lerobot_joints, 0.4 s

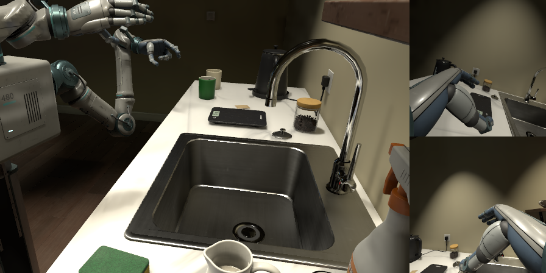R joints 140 56 80 129 39 36 -69, 451 47 1276, 35 84 -42, 77 0 64, 93, tips 15 -10 122, 21 103 119, 4 105 123, -13 105 119, -28 101 98. L joints 26 29 -107 130 9 144 157, 335 482 1129, 73 -48 -48, -66 -66 -35, 78, tips 15 -1 122, 23 -94 122, 6 -94 123, -9 -32 79, -18 -32 71. Torso joints 725. Camera 862 -611 1335, -29 87 -40, 94 33 4
{"right_j1.pos": 140.0, "right_j2.pos": 56.4, "right_j3.pos": 79.6, "right_j4.pos": 129.0, "right_j5.pos": 38.9, "right_j6.pos": 36.1, "right_j7.pos": -68.6, "right_grip.pos": 100, "right_thumb_x.pos": 14.8, "right_thumb_y.pos": -9.7, "right_thumb_z.pos": 122.0, "right_index_x.pos": 21.3, "right_index_y.pos": 103.4, "right_index_z.pos": 119.1, "right_middle_x.pos": 3.9, "right_middle_y.pos": 105.1, "right_middle_z.pos": 122.9, "right_ring_x.pos": -12.6, "right_ring_y.pos": 105.3, "right_ring_z.pos": 119.5, "right_little_x.pos": -28.4, "right_little_y.pos": 101.5, "right_little_z.pos": 98.4, "left_j1.pos": 26.0, "left_j2.pos": 29.5, "left_j3.pos": -106.7, "left_j4.pos": 129.5, "left_j5.pos": 9.0, "left_j6.pos": 144.2, "left_j7.pos": 156.8, "left_grip.pos": 84, "left_thumb_x.pos": 15.0, "left_thumb_y.pos": -0.6, "left_thumb_z.pos": 122.1, "left_index_x.pos": 23.3, "left_index_y.pos": -93.8, "left_index_z.pos": 121.8, "left_middle_x.pos": 5.8, "left_middle_y.pos": -94.3, "left_middle_z.pos": 123.0, "left_ring_x.pos": -9.1, "left_ring_y.pos": -31.8, "left_ring_z.pos": 78.7, "left_little_x.pos": -18.5, "left_little_y.pos": -32.2, "left_little_z.pos": 70.9, "t1.pos": 725.4}

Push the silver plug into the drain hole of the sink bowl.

{"right_j1.pos": 140.0, "right_j2.pos": 56.4, "right_j3.pos": 79.6, "right_j4.pos": 129.0, "right_j5.pos": 38.8, "right_j6.pos": 36.0, "right_j7.pos": -68.6, "right_grip.pos": 100, "right_thumb_x.pos": 14.8, "right_thumb_y.pos": -9.7, "right_thumb_z.pos": 122.0, "right_index_x.pos": 21.3, "right_index_y.pos": 103.4, "right_index_z.pos": 119.1, "right_middle_x.pos": 3.9, "right_middle_y.pos": 105.1, "right_middle_z.pos": 122.9, "right_ring_x.pos": -12.6, "right_ring_y.pos": 105.3, "right_ring_z.pos": 119.5, "right_little_x.pos": -28.4, "right_little_y.pos": 101.5, "right_little_z.pos": 98.4, "left_j1.pos": 34.3, "left_j2.pos": 32.0, "left_j3.pos": -127.2, "left_j4.pos": 121.9, "left_j5.pos": -2.0, "left_j6.pos": 137.3, "left_j7.pos": 163.8, "left_grip.pos": 51, "left_thumb_x.pos": 15.1, "left_thumb_y.pos": -14.3, "left_thumb_z.pos": 122.2, "left_index_x.pos": 23.3, "left_index_y.pos": -75.1, "left_index_z.pos": 122.9, "left_middle_x.pos": 5.8, "left_middle_y.pos": -76.0, "left_middle_z.pos": 123.1, "left_ring_x.pos": -9.2, "left_ring_y.pos": -31.7, "left_ring_z.pos": 78.1, "left_little_x.pos": -17.7, "left_little_y.pos": -32.3, "left_little_z.pos": 70.8, "t1.pos": 725.7}
